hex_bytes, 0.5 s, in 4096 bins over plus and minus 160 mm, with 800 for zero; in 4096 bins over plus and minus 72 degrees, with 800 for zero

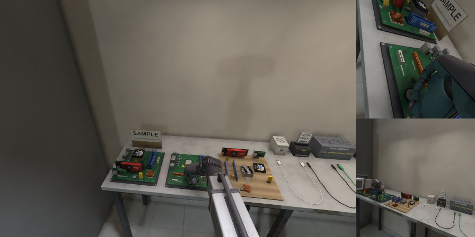R 65 761 609, 1 100 0, -62 1 78, 0, tips 17 42 102, 20 51 102, 7 32 70, -8 28 64, -17 31 56. Base. Camera 782, 0 52 85, 100 0 0

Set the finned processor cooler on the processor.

7F97F96FD800800800FFF8007CD81A7F784280F80081E87A7F880D8527FA800862800800800
